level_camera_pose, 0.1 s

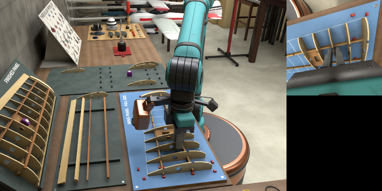R 105 511 630, 0 100 -1, 15 -1 -99, 12. Camera 538, 0 49 87, 100 0 0
R526628407500600499515499401012

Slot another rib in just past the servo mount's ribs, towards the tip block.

R526626407500600499515499401017
